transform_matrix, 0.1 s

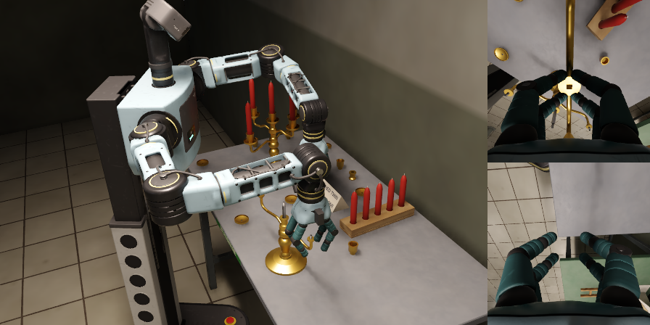R 472 -385 1072, 0 1 -100, 91 42 0, 32, tips 19 -24 131, 19 24 131, -19 25 131, -19 -24 131. L 477 23 1006, 0 0 -100, 94 -35 0, 5, tips 20 11 129, 19 -10 130, -19 -9 129, -19 11 130. Base. Camera 480 -1313 1828, -14 86 -50, 99 12 -7
right matrix: -0.420 0.907 -0.001 0.472 0.907 0.420 0.006 -0.385 0.006 0.001 -1.000 1.072; gripper: 0.032; thumb: 0.019 -0.024 0.131; index: 0.019 0.024 0.131; middle: -0.019 0.025 0.131; ring: -0.019 -0.024 0.131
left matrix: 0.354 0.935 0.002 0.477 0.935 -0.354 0.003 0.023 0.004 0.001 -1.000 1.006; gripper: 0.005; thumb: 0.020 0.011 0.129; index: 0.019 -0.010 0.130; middle: -0.019 -0.009 0.129; ring: -0.019 0.011 0.130
base: 0.000 0.000 0.000

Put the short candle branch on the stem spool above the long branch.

right matrix: -0.420 0.907 -0.001 0.472 0.907 0.420 0.006 -0.385 0.006 0.002 -1.000 1.072; index: 0.019 0.025 0.131; middle: -0.019 0.024 0.131
left matrix: 0.590 0.807 0.003 0.443 0.807 -0.590 0.003 -0.027 0.004 0.000 -1.000 1.045; gripper: 0.000; thumb: 0.019 -0.009 0.118; index: 0.019 0.023 0.107; middle: -0.019 0.022 0.108; ring: -0.019 -0.023 0.106
